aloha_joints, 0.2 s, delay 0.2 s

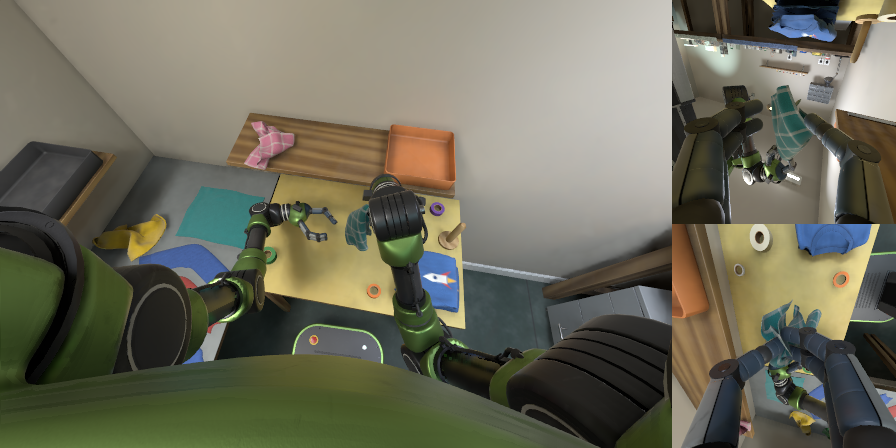R joints -35 1 142 -25 -93 -162, 434 -53 390, 25 1 -97, -97 -6 -25, 0, tips 0 -7 142, 12 5 144, -12 6 144. L joints 13 12 54 93 -87 158, 466 85 191, -39 -92 4, 92 -39 0, 46, tips 0 32 146, 12 -31 147, -12 -31 147. Torso joints 751. Base. Camera 96 9 957, 45 6 -89, 13 -99 0
[0.234, 0.217, 0.946, 1.620, -1.517, 2.757, 0.36, 0.000, 0.032, 0.146, 0.012, -0.031, 0.147, -0.012, -0.031, 0.147, -0.611, 0.015, 2.483, -0.442, -1.622, -2.824, 0.00, 0.000, -0.007, 0.142, 0.012, 0.005, 0.144, -0.012, 0.006, 0.144, 0.751, 0.000, 0.000, 0.000]

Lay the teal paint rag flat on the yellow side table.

[0.188, 0.284, 0.793, 1.677, -1.523, 2.701, 0.36, 0.000, 0.031, 0.146, 0.012, -0.031, 0.147, -0.012, -0.031, 0.147, -0.570, 0.011, 2.496, -0.348, -1.605, -2.895, 0.00, 0.000, 0.009, 0.134, 0.012, -0.006, 0.138, -0.012, -0.006, 0.138, 0.751, 0.000, 0.000, 0.001]
